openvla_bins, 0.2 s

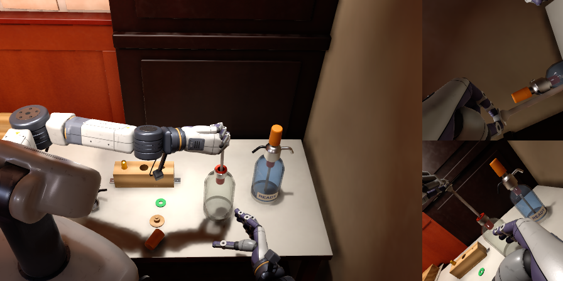R 45 232 1116, -85 -25 47, 52 -58 63, 96, tips 15 -12 123, 21 106 124, 4 106 125, -13 107 122, -28 104 102. L 30 -20 1148, 48 -38 80, -87 -34 36, 0, tips 16 -37 124, 16 -59 125, 7 -45 63, -10 -43 56, -22 -41 51. Base. Camera 1884, 4 -73 -69

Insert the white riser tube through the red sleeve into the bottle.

128 128 128 128 128 128 255 128 128 128 128 128 128 128 128 128 128 128 128 128 128 128 127 150 148 128 128 128 0 128 128 128 128 128 128 128 128 128 128 128 128 128 128 128 128 128 128
